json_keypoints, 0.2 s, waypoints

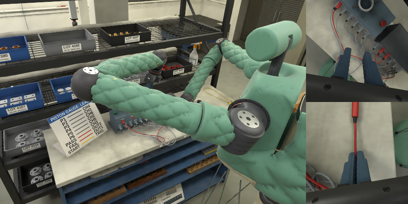R 463 -235 25, -12 -35 -93, -95 31 0, 3. L 655 4 310, 25 5 -97, 18 -98 0, 23. Camera -20 901 957, 49 -68 -55, -80 -60 3
{"right": {"points": [477.0, -193.9, 136.6, 473.9, -238.8, 24.8, 452.4, -231.9, 24.9]}, "left": {"points": [624.7, -2.2, 426.2, 658.8, -17.4, 310.2, 651.2, 24.8, 310.3]}}

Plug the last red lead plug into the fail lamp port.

{"right": {"points": [475.4, -190.5, 130.5, 472.5, -232.1, 17.5, 453.4, -226.1, 17.6]}, "left": {"points": [624.4, -2.1, 426.4, 658.5, -17.4, 310.4, 650.9, 24.8, 310.5]}}
